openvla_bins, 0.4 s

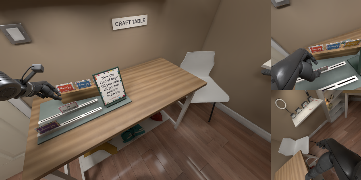R 398 -22 288, -5 -24 97, 90 41 15, 96, tips 15 -12 123, 21 106 124, 4 106 125, -13 107 122, -28 104 102. L -379 30 532, 35 55 76, 56 53 -64, 10, tips 15 -29 124, 15 -65 125, 7 -43 74, -10 -40 66, -22 -39 60. Base. Camera 537, -2 -74 -67

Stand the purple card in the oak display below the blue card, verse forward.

128 128 127 128 128 128 255 128 128 128 128 128 128 128 128 128 128 128 128 128 128 128 98 187 107 141 134 108 26 128 128 128 128 128 128 128 128 128 128 128 128 128 128 128 128 128 128
